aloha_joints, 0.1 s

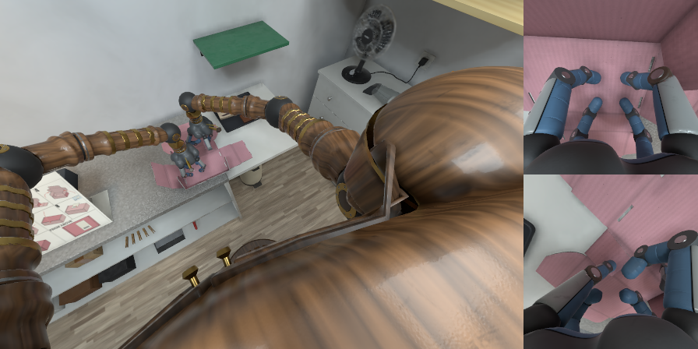R joints 19 64 -85 63 64 -82 -44, 798 -82 45, 0 0 -100, 5 100 0, 13, tips 0 1 178, 34 0 132, 0 34 132, -34 0 132. L joints 18 84 -123 82 88 -57 22, 693 44 21, 0 0 -100, -71 70 0, 54, tips 0 37 179, 37 1 179, 0 -37 179, -38 0 179. Torso joints 523. Base. Camera 93 -33 848, 40 -24 -88, -51 -86 0
[0.309, 1.473, -2.146, 1.430, 1.542, -0.987, 0.383, 0.28, 0.000, 0.037, 0.179, 0.037, 0.001, 0.179, 0.000, -0.037, 0.179, -0.038, 0.000, 0.179, 0.339, 1.113, -1.490, 1.091, 1.119, -1.427, -0.760, 0.07, 0.000, 0.001, 0.178, 0.034, 0.000, 0.132, 0.000, 0.034, 0.132, -0.034, 0.000, 0.132, 0.523, 0.000, 0.000, 0.000]

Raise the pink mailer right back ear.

[0.308, 1.458, -2.156, 1.418, 1.535, -0.979, 0.378, 0.32, 0.000, 0.042, 0.182, 0.042, 0.002, 0.180, 0.000, -0.040, 0.180, -0.043, 0.000, 0.180, 0.414, 1.133, -1.498, 1.157, 1.137, -1.457, -0.774, 0.07, 0.000, 0.000, 0.178, 0.034, 0.000, 0.132, 0.000, 0.034, 0.132, -0.034, 0.000, 0.132, 0.522, 0.000, 0.000, 0.000]
